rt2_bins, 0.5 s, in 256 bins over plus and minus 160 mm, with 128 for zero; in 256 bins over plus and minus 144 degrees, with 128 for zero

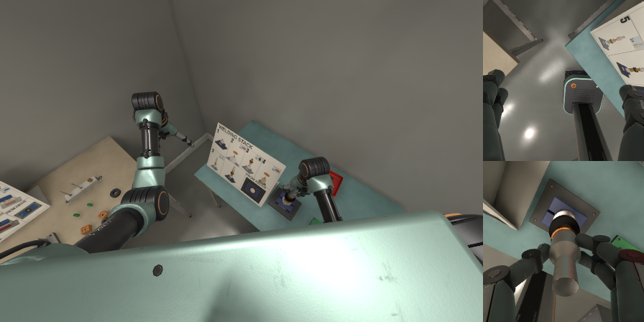R 337 -275 195, 0 0 -100, -20 -98 0, 25, tips 0 -22 145, 12 21 146, -12 21 146. L 573 240 311, 0 0 -100, 0 -100 0, 126, tips 0 75 145, 12 -74 147, -12 -74 147. Base. Camera 120 -8 901, 50 -6 -86, -12 -99 0

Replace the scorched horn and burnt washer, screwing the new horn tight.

0 129 128 128 128 128 123 236 128 139 122 128 119 125 128 119 125 128 128 128 128 128 128 0 128 128 128 128 128 128 128 128 128 128 128 128
